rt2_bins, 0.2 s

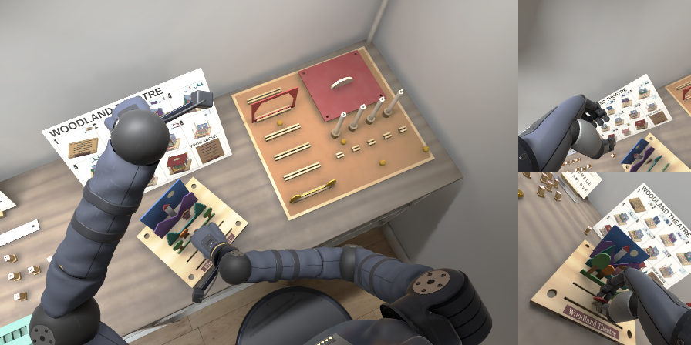R 457 63 48, 8 -1 -100, 98 21 7, 5, tips 15 38 125, 23 57 126, 6 59 125, -10 43 56, -22 42 50. L 610 25 446, 0 0 -100, -100 0 0, 30, tips 15 -24 124, 21 -69 126, 4 -69 125, -12 -70 122, -27 -72 109. Base. Camera 249 28 1083, 28 -19 -94, -56 -83 0

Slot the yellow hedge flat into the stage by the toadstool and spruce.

0 128 128 128 128 128 128 221 128 126 128 128 129 128 128 127 129 128 127 131 127 128 130 128 128 128 128 128 128 177 128 128 128 128 128 128 128 128 128 128 128 128 128 128 128 128 128 128
